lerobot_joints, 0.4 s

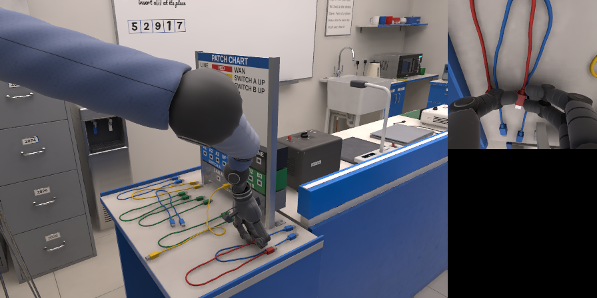R joints 68 47 -100 88 -56 -26 43, 795 -366 809, 22 -8 -97, 10 99 -6, 9, tips 0 -19 159, 15 14 158, -15 12 161. Torso joints 906. Base. Camera 182 -1051 1464, 55 76 -34, 80 -59 -2
{"j1.pos": 68.3, "j2.pos": 46.6, "j3.pos": -100.0, "j4.pos": 88.4, "j5.pos": -55.8, "j6.pos": -25.9, "j7.pos": 42.6, "grip.pos": 6, "thumb_x.pos": 0.0, "thumb_y.pos": -18.8, "thumb_z.pos": 158.5, "index_x.pos": 15.2, "index_y.pos": 13.6, "index_z.pos": 158.1, "middle_x.pos": -15.2, "middle_y.pos": 12.2, "middle_z.pos": 160.8, "t1.pos": 906.4, "forward.pos": 0.0, "left.pos": 0.0, "turn_left.pos": 0.0}

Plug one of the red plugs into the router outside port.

{"j1.pos": 68.2, "j2.pos": 46.6, "j3.pos": -100.0, "j4.pos": 88.3, "j5.pos": -55.7, "j6.pos": -25.8, "j7.pos": 42.5, "grip.pos": 16, "thumb_x.pos": 0.0, "thumb_y.pos": -24.9, "thumb_z.pos": 158.9, "index_x.pos": 15.2, "index_y.pos": 23.1, "index_z.pos": 160.3, "middle_x.pos": -15.2, "middle_y.pos": 23.1, "middle_z.pos": 160.1, "t1.pos": 906.2, "forward.pos": 0.0, "left.pos": 0.0, "turn_left.pos": 0.0}
